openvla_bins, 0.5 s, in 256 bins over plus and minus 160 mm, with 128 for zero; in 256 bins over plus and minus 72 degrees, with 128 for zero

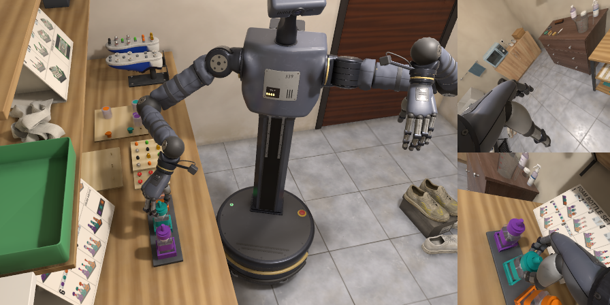R -234 189 1363, -1 74 67, -62 52 -59, 38, tips 15 20 124, 25 73 125, 6 73 125, -10 43 56, -22 42 50. L 493 -58 1123, -1 74 68, 15 -67 73, 96, tips 15 12 123, 21 -106 124, 4 -106 125, -13 -107 122, -28 -104 102. Base. Camera 1184, 1 -74 -68

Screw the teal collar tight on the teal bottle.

128 129 128 128 140 139 62 128 128 128 128 128 128 128 128 128 128 128 128 128 128 128 128 128 128 128 128 128 255 128 128 128 128 128 128 128 128 128 128 128 128 128 128 128 128 128 128
